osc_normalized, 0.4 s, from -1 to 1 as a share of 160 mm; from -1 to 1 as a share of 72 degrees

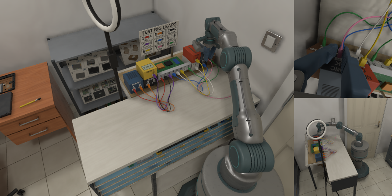R 688 -333 106, 0 -5 -100, 3 100 -5, 17. Base. Camera -95 472 873, 63 -27 -73, -45 -89 -6

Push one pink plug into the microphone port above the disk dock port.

[-0.008, 0.002, -0.014, 0.000, -0.007, 0.001, 0.63, 0.000, 0.000, 0.000]
